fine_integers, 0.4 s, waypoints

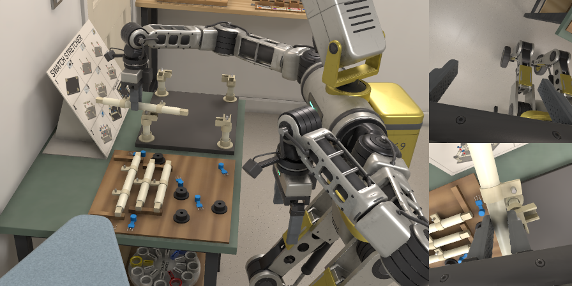R 533 -324 144, 0 1 -100, -32 -95 -1, 20. L 239 296 223, 0 0 -100, 0 -100 0, 110. Base. Camera 508 1121 920, -12 -84 -53, -99 11 5
53304,-32351,14376,-30952,5007,30,2003,23907,29566,22300,31406,20,-15,11000,0,0,0

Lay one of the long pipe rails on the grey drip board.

50486,-40984,17002,-26966,16167,121,9,23903,29548,22320,31406,19,-6,11000,0,0,0
